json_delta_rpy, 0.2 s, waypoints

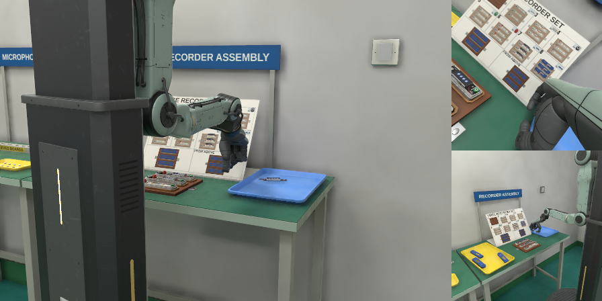R 503 117 53, 3 3 -100, 92 39 4, 15, tips 23 32 128, 23 80 131, 8 52 90, -13 48 80. Base. Camera -623 -744 399, 77 60 -19, 62 -79 1

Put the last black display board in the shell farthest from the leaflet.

{"arm": {"position": {"x": 73.6, "y": -57.3, "z": 0.1}, "rotation": {"roll": -0.5, "pitch": -0.6, "yaw": 5.8}, "grip": 0.12, "thumb": {"thumb_x": -0.8, "thumb_y": 0.6, "thumb_z": 0.0}, "index": {"index_x": 0.0, "index_y": -0.7, "index_z": -0.2}, "middle": {"middle_x": 0.0, "middle_y": 0.0, "middle_z": 0.1}, "ring": {"ring_x": 0.0, "ring_y": 0.1, "ring_z": -0.4}}}
